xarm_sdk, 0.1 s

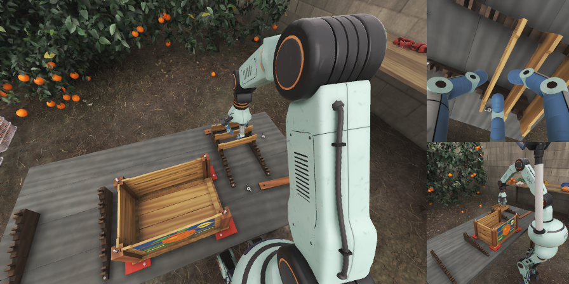R 482 -73 153, -7 1 -100, 99 -12 -7, 32, tips 0 -24 147, 20 12 147, -21 12 146. Base. Head -18 52. Camera 44 186 721, 59 -20 -79, -32 -95 0
arm.set_servo_cartesian([482.0, -73.2, 153.0, -176.1, -0.2, 83.0])
arm.set_gripper_position(190)
arm.move_thumb(0.0, -24.1, 146.6)
arm.move_index(20.4, 11.8, 146.6)
arm.move_middle(-20.8, 12.0, 146.4)
base.move(0.0, 0.0, 0.0)
head.move(-18.5, 51.9)

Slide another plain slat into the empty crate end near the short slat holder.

arm.set_servo_cartesian([487.8, -85.5, 134.0, -176.1, 0.3, 89.4])
arm.move_thumb(0.0, -23.7, 146.5)
arm.move_index(20.5, 11.8, 146.6)
arm.move_middle(-20.7, 11.9, 146.2)
base.move(-0.1, 0.2, 0.0)
head.move(-18.4, 51.9)
